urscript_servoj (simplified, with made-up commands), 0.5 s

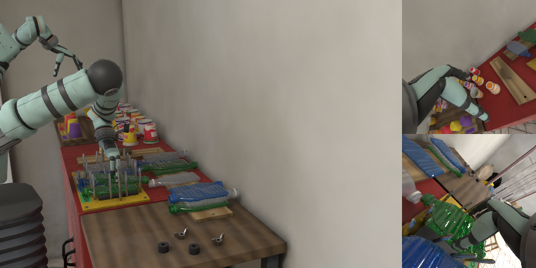R joints 120 57 -111 124 -115 118 -37, 382 -221 65, 0 0 -100, -20 -98 0, 46, tips 13 -1 105, 12 78 106, 5 38 53. L joints 116 92 -56 120 141 -118 98, 399 250 341, 0 0 -100, -100 0 0, 81, tips 13 10 103, 18 -89 104, 3 -90 105. Torso joints 222. Base. Camera -54 -1397 506, 52 82 -25, 84 -54 -2
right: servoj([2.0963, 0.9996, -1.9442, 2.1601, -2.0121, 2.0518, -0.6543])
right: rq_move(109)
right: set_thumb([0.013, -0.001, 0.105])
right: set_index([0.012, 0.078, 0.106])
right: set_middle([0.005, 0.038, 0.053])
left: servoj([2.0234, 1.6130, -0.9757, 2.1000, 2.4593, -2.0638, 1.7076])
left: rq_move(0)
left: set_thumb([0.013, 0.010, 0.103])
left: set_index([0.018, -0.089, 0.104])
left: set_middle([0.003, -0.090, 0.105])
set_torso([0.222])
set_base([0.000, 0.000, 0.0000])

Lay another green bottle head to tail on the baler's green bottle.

right: servoj([2.0611, 0.9827, -1.9451, 2.1563, -2.0270, 2.0282, -0.6225])
right: rq_move(156)
right: set_thumb([0.013, 0.006, 0.106])
right: set_index([0.013, 0.071, 0.107])
set_base([0.000, 0.000, 0.0001])
